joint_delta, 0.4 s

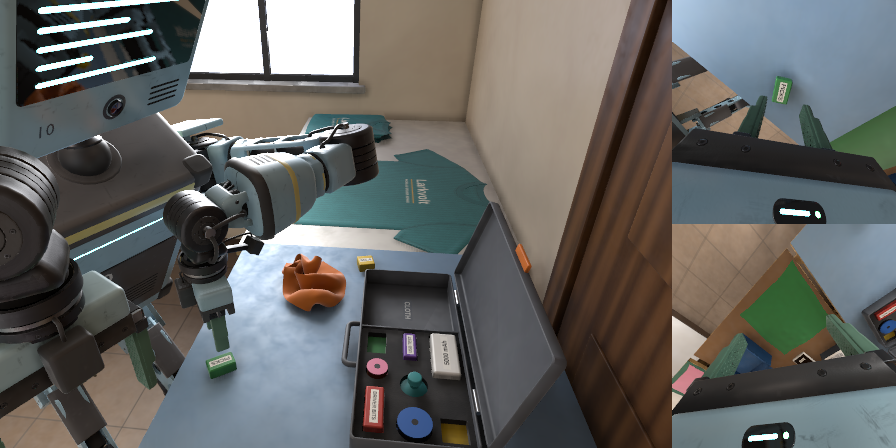R joints 151 42 -90 96 -65 106 -122, 487 -217 258, 0 0 -100, 0 100 0, 110. L joints 134 19 -90 124 102 -87 -12, 343 31 88, 0 1 -100, 89 -45 0, 46. Torso joints 336. Base. Camera 818 -294 603, -51 70 -50, 81 59 0

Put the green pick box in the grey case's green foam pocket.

L465494467512447521516500
